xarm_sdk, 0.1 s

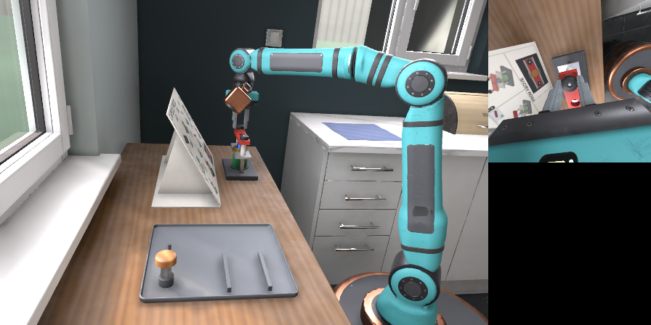R 581 -417 157, 0 0 -100, -100 2 0, 28. Camera 784 800 473, -17 -92 -35, -98 16 8
arm.set_servo_cartesian([580.5, -417.4, 157.1, 179.8, 0.1, -91.0])
arm.set_gripper_position(215)

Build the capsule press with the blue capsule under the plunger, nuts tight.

arm.set_servo_cartesian([580.5, -417.1, 157.3, 179.7, 0.1, -123.4])
arm.set_gripper_position(0)
